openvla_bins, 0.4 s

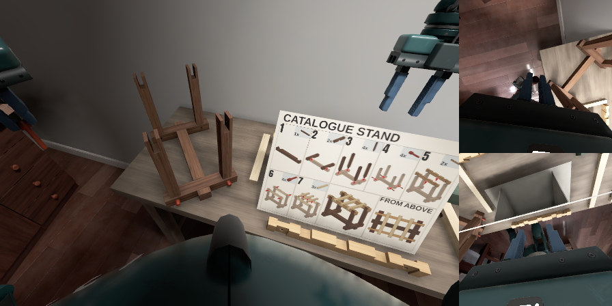R 348 -94 384, -9 83 56, 94 25 -22, 43. L -354 -56 317, -18 51 84, 70 -54 48, 13. Base. Head 0 48. Camera 1350, 0 -67 -74

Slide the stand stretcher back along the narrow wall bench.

128 128 128 128 128 128 99 128 128 128 128 128 128 1 137 183 137 128 128
